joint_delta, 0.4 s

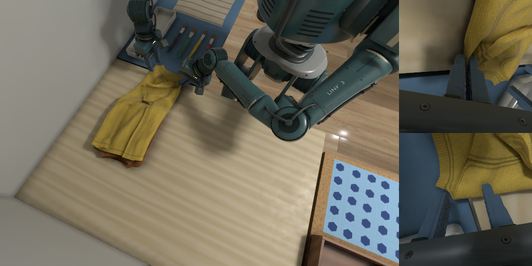R joints 44 85 -67 121 -103 67 -70, 337 -358 44, 6 9 -99, 96 28 8, 43. L joints 59 -6 -99 94 -146 62 -43, 314 -227 20, 26 -51 -82, 37 -73 58, 4. Torso joints 399. Base. Camera 631 146 684, -29 -25 -93, -68 74 1

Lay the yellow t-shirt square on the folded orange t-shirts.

R503482500491505543505513 L500500500500500500500502 B500500500
